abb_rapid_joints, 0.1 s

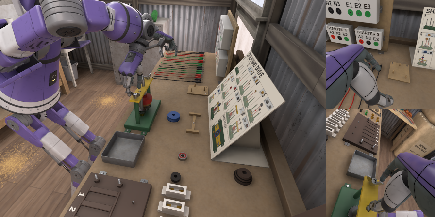R joints 145 10 -118 90 -64 107 -4, 462 -78 173, 0 0 -100, -30 -95 0, 32, tips 15 14 124, 15 79 126, 6 43 74, -10 40 66. L joints 125 87 -97 116 70 -45 77, 531 329 177, 27 -51 -82, -88 -47 0, 43, tips 15 -7 124, 15 -86 125, 7 -44 74, -10 -40 66. Torso joints 403. Base. Camera 694 -679 529, -16 80 -58, 98 19 0
T_ROB_R: MoveAbsJ [145.3,10.0,-117.6,90.0,-64.0,106.7,-3.9], vmax, fine, tool0;
T_ROB_R: g_MoveTo 32.2;
T_ROB_R: Set_thumb [14.9,14.1,124.3];
T_ROB_R: Set_index [14.8,79.2,125.5];
T_ROB_R: Set_middle [6.1,43.4,74.2];
T_ROB_R: Set_ring [-10.0,40.3,65.6];
T_ROB_L: MoveAbsJ [125.5,87.4,-96.6,116.1,69.8,-44.9,77.2], vmax, fine, tool0;
T_ROB_L: g_MoveTo 42.9;
T_ROB_L: Set_thumb [15.3,-7.0,124.2];
T_ROB_L: Set_index [15.3,-86.1,125.1];
T_ROB_L: Set_middle [6.6,-43.6,73.9];
T_ROB_L: Set_ring [-9.8,-40.2,65.8];
Set_torso [403.3];
Set_base [0.0,0.0,0.0];

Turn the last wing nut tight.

T_ROB_R: MoveAbsJ [144.0,6.3,-116.9,85.2,-63.7,107.6,-4.7], vmax, fine, tool0;
T_ROB_R: g_MoveTo 31.9;
T_ROB_R: Set_thumb [14.5,14.0,124.3];
T_ROB_R: Set_index [15.4,78.8,124.7];
T_ROB_R: Set_middle [6.7,43.7,74.4];
T_ROB_R: Set_ring [-9.9,40.3,65.7];
T_ROB_L: MoveAbsJ [125.5,87.4,-96.6,116.0,69.9,-44.9,77.2], vmax, fine, tool0;
T_ROB_L: g_MoveTo 43.0;
T_ROB_L: Set_thumb [15.4,-6.8,124.1];
T_ROB_L: Set_index [15.4,-86.3,125.0];
T_ROB_L: Set_middle [6.6,-43.7,73.9];
T_ROB_L: Set_ring [-9.8,-40.0,65.1];
Set_base [0.0,0.1,0.0];
